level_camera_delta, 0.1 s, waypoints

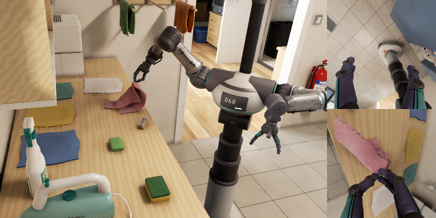R -106 588 1397, -55 82 -18, -77 -58 -26, 0, tips 0 -10 96, 8 0 98, -8 -2 96. L 408 610 896, 0 100 0, -89 0 45, 83, tips 0 50 96, 8 -49 97, -8 -49 97. Camera 740, 3 47 88, 100 -6 0

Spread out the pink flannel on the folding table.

R471472486499500504500t500501500i500498498m500501500 L500500500
